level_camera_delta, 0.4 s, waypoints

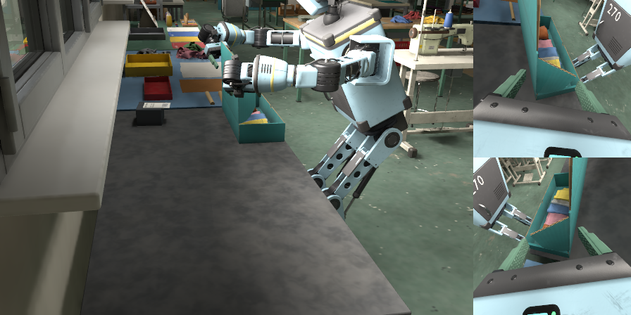R -41 496 2264, 48 56 -67, -83 4 -56, 98. L 40 498 1774, 22 56 80, 97 -4 -24, 98. Base. Camera 710, 1 40 92, 100 -2 0

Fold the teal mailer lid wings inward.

R510511487 L505511515500500500500 B500500500
